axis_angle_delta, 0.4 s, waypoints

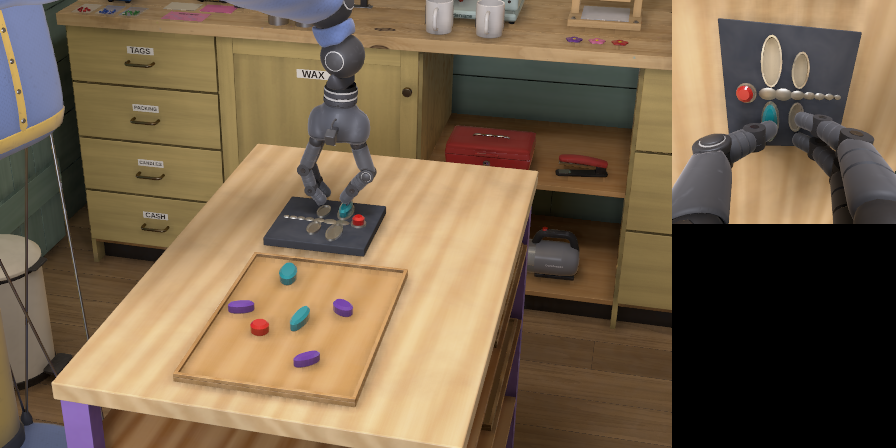R 638 353 57, -6 -1 -100, -95 -30 6, 21, tips 0 -20 175, 15 23 178, -15 23 178. Base. Camera 1638 -1206 930, -48 75 -45, 84 54 -1

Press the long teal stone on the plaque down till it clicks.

position: -0.1 -1.5 2.5; rotation: -0.32 0.55 -0.78 3.0; gripper: 2.4; thumb: 0.0 -0.4 0.2; index: 0.0 -0.1 0.0; middle: 0.0 -0.1 0.0
base: 0.0 0.0 0.0
